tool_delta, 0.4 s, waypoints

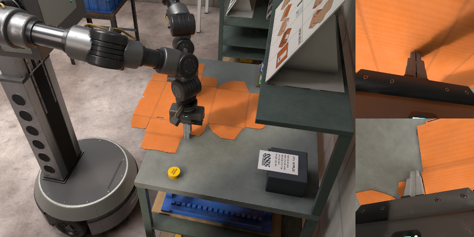R -4 893 891, -1 100 -1, -97 0 23, 0. L -20 889 1090, -5 97 -23, 97 -1 -25, 0. Base. Camera 1725, -3 67 74, 100 4 0

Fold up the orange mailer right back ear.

R489496500500499499500 L500499514501499500505 B500500500
